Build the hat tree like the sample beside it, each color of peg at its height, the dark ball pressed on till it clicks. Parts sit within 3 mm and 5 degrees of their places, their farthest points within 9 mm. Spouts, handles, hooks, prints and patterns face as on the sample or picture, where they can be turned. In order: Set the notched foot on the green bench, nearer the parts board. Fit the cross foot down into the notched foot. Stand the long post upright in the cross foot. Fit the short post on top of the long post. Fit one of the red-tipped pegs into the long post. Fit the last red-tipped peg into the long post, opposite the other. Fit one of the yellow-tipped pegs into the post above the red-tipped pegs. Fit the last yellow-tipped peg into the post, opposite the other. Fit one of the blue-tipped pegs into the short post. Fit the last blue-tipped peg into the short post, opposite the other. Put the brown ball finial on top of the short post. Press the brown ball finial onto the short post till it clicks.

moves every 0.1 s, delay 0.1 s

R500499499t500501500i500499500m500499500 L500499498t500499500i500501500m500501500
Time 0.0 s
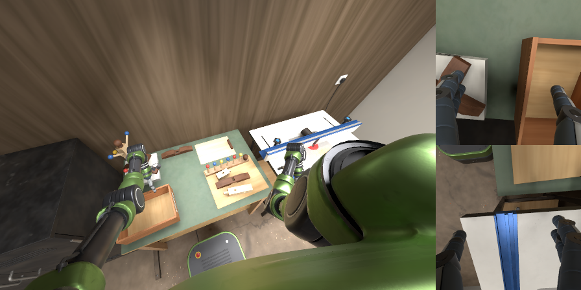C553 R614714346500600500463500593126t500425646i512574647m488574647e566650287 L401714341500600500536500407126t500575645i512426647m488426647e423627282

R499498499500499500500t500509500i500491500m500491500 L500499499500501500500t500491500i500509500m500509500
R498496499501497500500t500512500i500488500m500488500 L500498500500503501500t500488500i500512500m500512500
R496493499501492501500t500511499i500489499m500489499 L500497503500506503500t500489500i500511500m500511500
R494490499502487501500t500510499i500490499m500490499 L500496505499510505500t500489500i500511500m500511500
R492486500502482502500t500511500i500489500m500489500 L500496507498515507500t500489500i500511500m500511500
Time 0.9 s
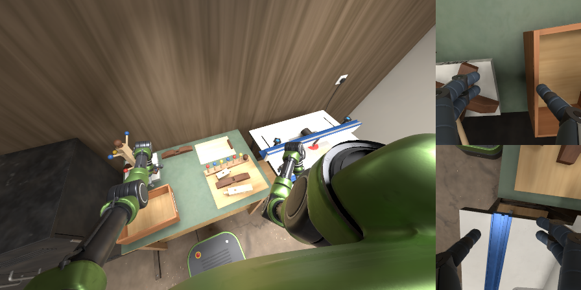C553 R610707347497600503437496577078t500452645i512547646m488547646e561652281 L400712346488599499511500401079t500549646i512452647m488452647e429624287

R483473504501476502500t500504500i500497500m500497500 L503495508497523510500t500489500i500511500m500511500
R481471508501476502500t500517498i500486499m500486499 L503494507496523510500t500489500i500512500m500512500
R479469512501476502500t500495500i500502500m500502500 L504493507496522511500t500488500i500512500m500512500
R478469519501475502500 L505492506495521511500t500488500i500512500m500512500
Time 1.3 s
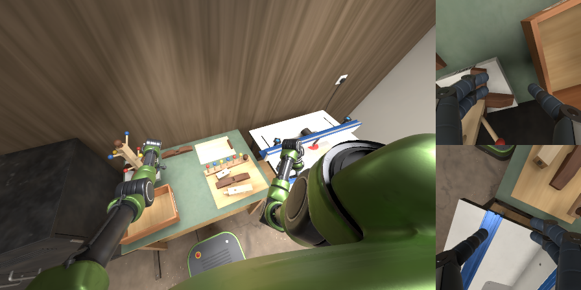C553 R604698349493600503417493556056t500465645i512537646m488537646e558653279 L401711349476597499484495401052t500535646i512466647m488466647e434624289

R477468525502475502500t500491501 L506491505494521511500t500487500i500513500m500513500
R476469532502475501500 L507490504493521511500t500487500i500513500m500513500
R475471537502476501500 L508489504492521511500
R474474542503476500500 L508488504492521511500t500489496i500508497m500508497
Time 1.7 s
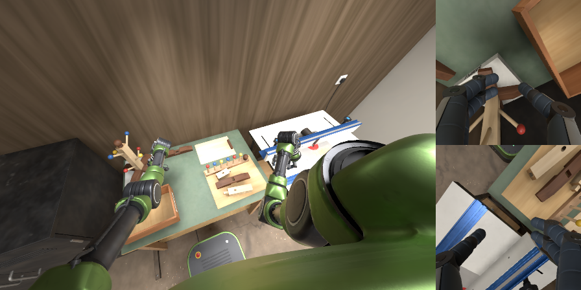C553 R597689357491600502406491532069t500456646i512542647m488542647e558652282 L403708352465594500464486408026t500522646i512479647m488479647e439625288

R473476546503476500500 L508487503492520512500t500496499i500505499m500505499
R472479548504475500500 L509487503492520512500t500491497i500507498m500507498
R472481550504475499500 L510487503492520512500t500484492i500513495m500513495
R472483551505475499500 L510486503491520512500t500499500i500501500m500501500
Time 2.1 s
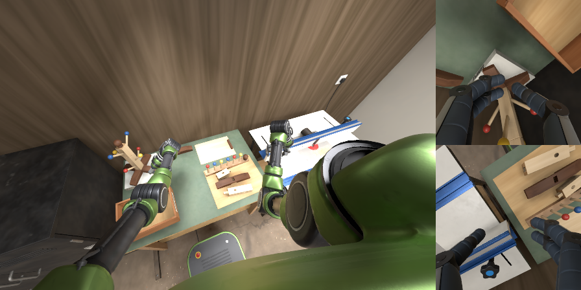C553 R587680374490600502400490500070t500456646i512542647m488542647e557649294 L406704354451587501444470423005t500510643i512489645m488489645e446629285

R471485551505476500500 L511486502491520512500t500495499i500505499m500505499
R470487551505476500500 L511485503491520512500t500510505i500494503m500494503
R469488551505476500500 L511485502491519512500
R469488550505476500500 L512485503491519513500
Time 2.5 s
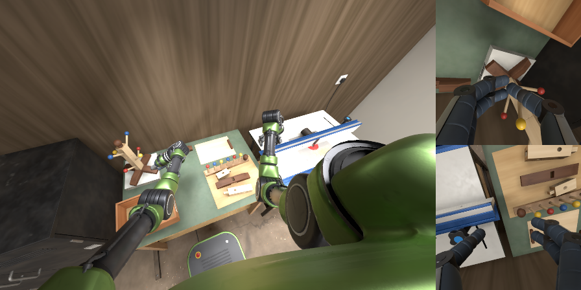C553 R577676393490599504405492470070t500456646i512542647m488542647e555644304 L409699355440580505433453443001t500509643i512491645m488491645e451633280

R469488549506476500500 L512485503491519513500
R468488548506476500500 L512485503491519513500i500499501m500499501
R467488547506476500500 L512485503491519513500
R468488545506477500500 L512485503491519513500
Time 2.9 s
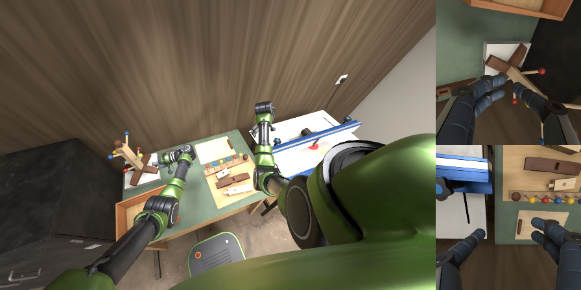C553 R567672410489599506417494444070t500456646i512542647m488542647e553638314 L413694357431571511430438464010t500514645i512487646m488487646e455637275

R470489541506479500500 L513485503491519513500
R475490533505483500500 L513485503491519513500
R482492523504487500500 L513485504491519514500
R490494513503492500500 L513485503490518514500
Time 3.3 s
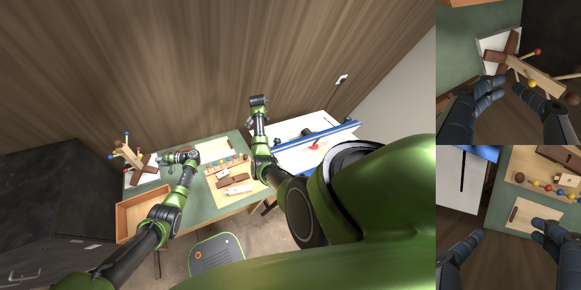C553 R557669424487599509433498426070t500456646i512542647m488542647e551632322 L418689359424562520435425488010t500514645i512487647m488487647e457642268

R495497505 L514485503490518514500
L514484503491518514500
L514485503491518514500
L514485503491518514500
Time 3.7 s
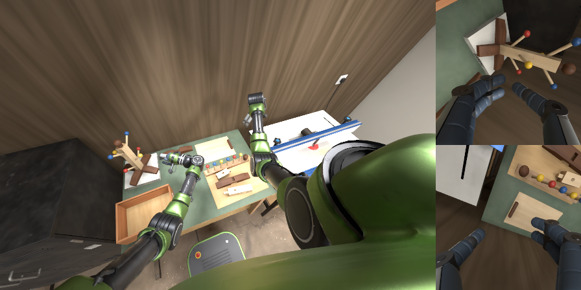C553 R555668427486599510437499422070t500456646i512542647m488542647e551632322 L422683361420552530448415510010t500514645i512487647m488487647e457645260

L514485504490518514500
R499499498 L514485504490518515500
L515485504490518515500
L515485503491518515500
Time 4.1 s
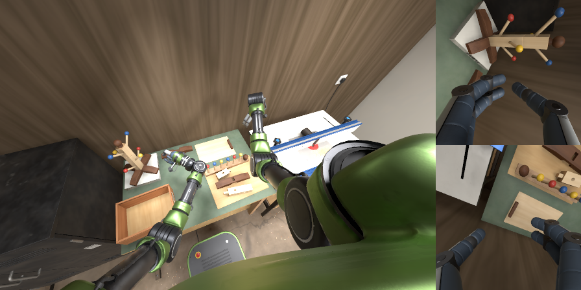C553 R555668427486599510437499422070t500456646i512542647m488542647e551632322 L427678363420543541468410530010t500514645i512487647m488487647e456649253

L515485503491518515500
L515485503491517515500
L516485503491517515500
L516485503491517515500
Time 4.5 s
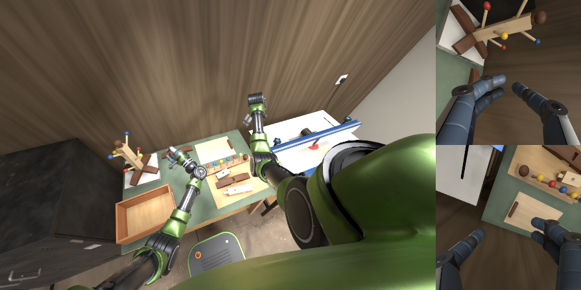C553 R555668427486599510437499422070t500456646i512542647m488542647e551632322 L433673365422534553491411544010t500514645i512487647m488487647e455651245

L516485503491517515500
L516485503491517516500
L517485503491517516500
L516486502492516515500
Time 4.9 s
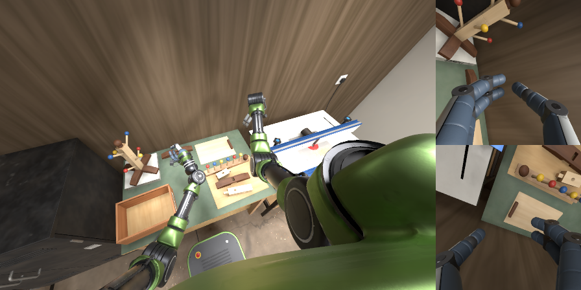C553 R555668427486599510437499422070t500456646i512542647m488542647e551632322 L439668367429527565517417554010t500514645i512487647m488487647e453653239

L514487502493515513500
L510490501494512510500
L507493501496508507500
L504496500498505504500
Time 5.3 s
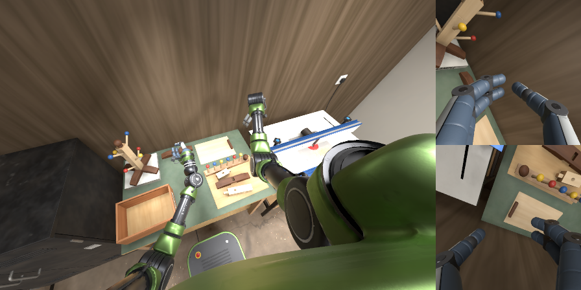C553 R555668427486599510437499422070t500456646i512542647m488542647e551632323 L444664369436523573538426556010t500514645i512487647m488487647e451654234

L502497499499502502500
hold
hold
hold
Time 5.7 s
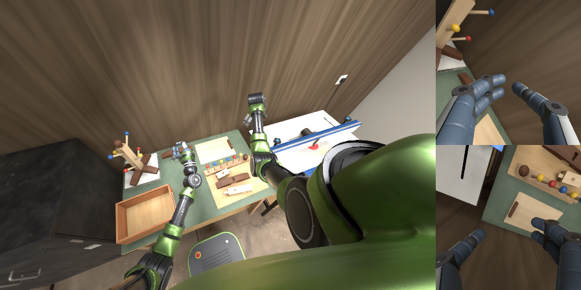C553 R555668427486599510437499422070t500456646i512542647m488542647e551632323 L445663369438523575541428556010t500514645i512487647m488487647e451654234

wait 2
R499498498
R499497497 L498499498
L498498497
R499498497
hold
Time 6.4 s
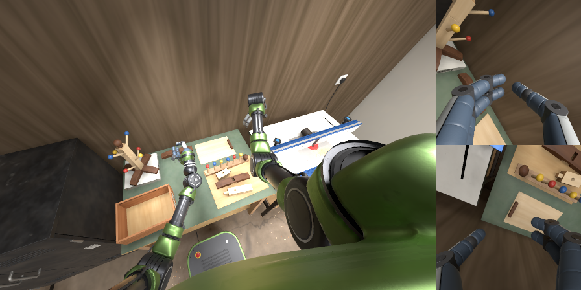C553 R555668426486599510437499422070t500456646i512542647m488542647e551632322 L445663369438523575541428556010t500514645i512487647m488487647e451654233

hold
hold
B500500503
B499501512
B499501525
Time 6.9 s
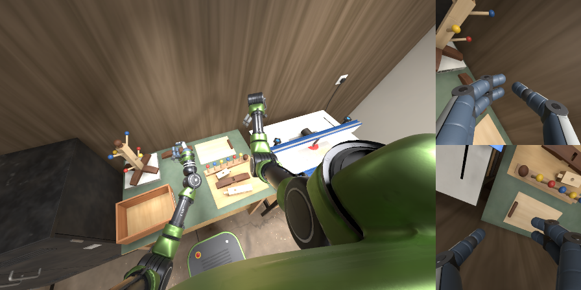C553 R554668427486599510437499422070t500456646i512542647m488542647e549632323 L444663368437523574541428556010t500514645i512487647m488487647e451654232

B498502538
B497503549
B497503558
B497503566
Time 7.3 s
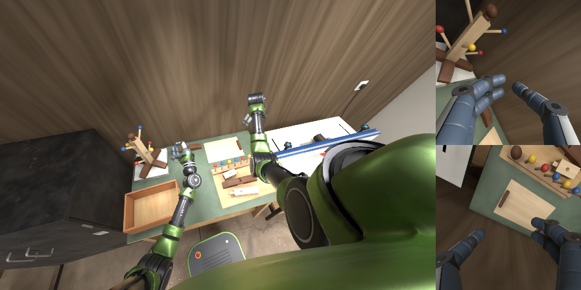C553 R545668428486599510440499420070t500456646i512542647m488542647e543632324 L437663365434523572538428558010t500514645i512487647m488487647e449654228

B496504571
B496504574
B496503574
B496503572
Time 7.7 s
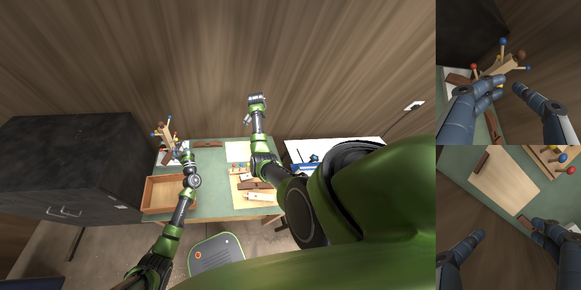C553 R544670427486599509441499419070t500456646i512542647m488542647e543634324 L438665363434523571538428558010t500514645i512487647m488487647e451656227

B496504567
B497504561
B497503552
B498502541
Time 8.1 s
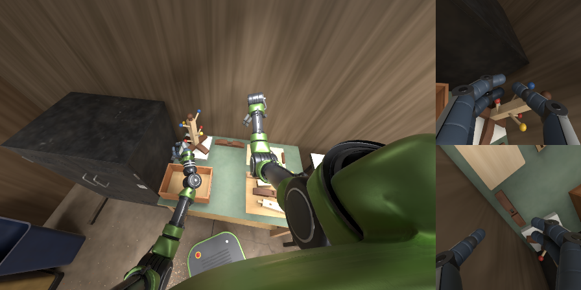C554 R542671427486599510439499420070t500456646i512542647m488542647e540635324 L434666366435523573539428557010t500514645i512487647m488487647e445657230

B498501529
B499501516
hold
hold
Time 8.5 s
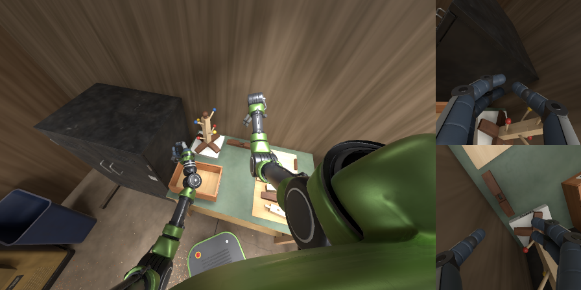C554 R554673425487599510436499423070t500456646i512542647m488542647e549637321 L444668369439523576542428556010t500514645i512487647m488487647e448659233

hold
hold
hold
hold
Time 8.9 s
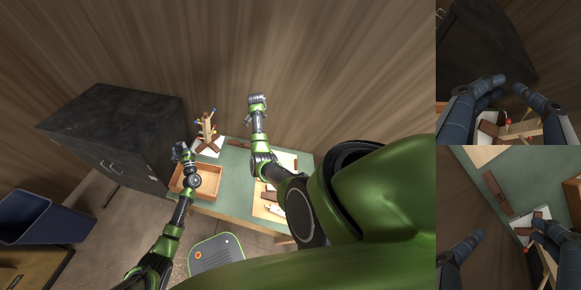C553 R557673427486599510438499422070t500456646i512542647m488542647e554638323 L447669368437523574540428557010t500514645i512487647m488487647e455660233

R499500498 L499500498
R500504498e500504501 L500505498e500505502
R500511498e500511502 L500512499e500512502
R500519499e500519502 L500519499e500520502
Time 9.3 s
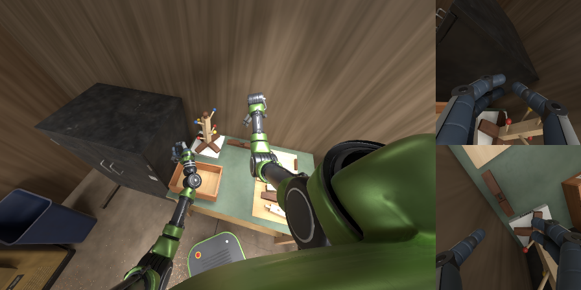C554 R555674425487599510436499424070t500456646i512542647m488542647e549638321 L444669369439523576542428555010t500514645i512487647m488487647e448660234

R499526499e500524501 L499526499e500524502
R499530499e500526501 L499530499e500526502
R499530498e500526500 L499531498e500526502
R499526498e500525501 L499527498e500526502
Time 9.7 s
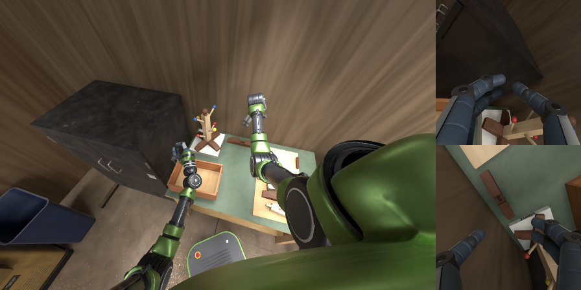C553 R552671431486599510437499423070t500456646i512542647m488542647e548635327 L442666374438523575541428556010t500514645i512487647m488487647e448657238

R499524498e500525501 L500525498e500526501
R500523499e500525502 L500524499e500526502
R500524499e500525502 L500525499e500526502
R500524499e500525502 L499524499e500526502
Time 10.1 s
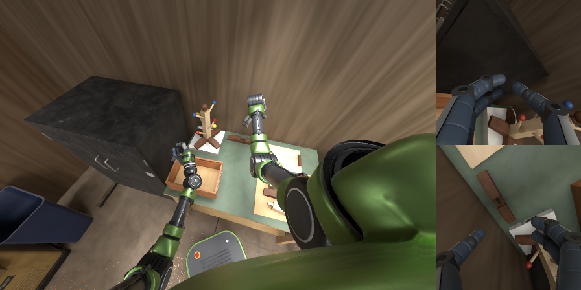C553 R556677428486599510436499423070t500456646i512542647m488542647e552641324 L446673371438523575541428556010t500514645i512487647m488487647e452663236

R499525499e500525501 L499526499e500526501
R499525498e500525501 L499526498e500526501
R499525498e500525501 L499525498e500526501
R499525498e500525501 L500525498e500526501
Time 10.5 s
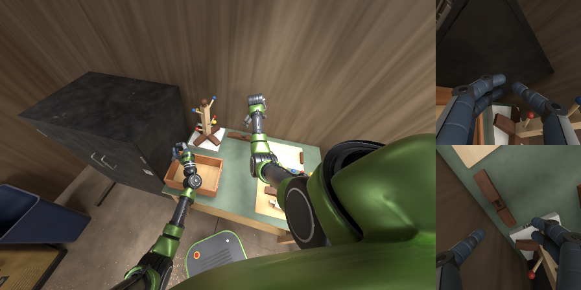C554 R552678427486599510436499423070t500456646i512542647m488542647e547642323 L442674370438523575542428556010t500514645i512487647m488487647e447664235

R499523499e500525502 L500523499e500526501
R499519499e500524503 L500520499e500526501
R500513499e500519503 L499513499e500521501
hold
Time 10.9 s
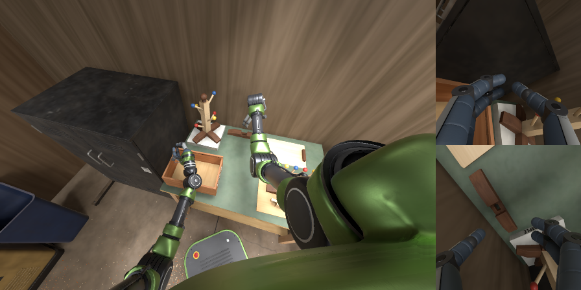C553 R552676427486599510436499423070t500456646i512542647m488542647e548640323 L442671370438523575541428556010t500514645i512487647m488487647e447662235

hold
hold
hold
hold
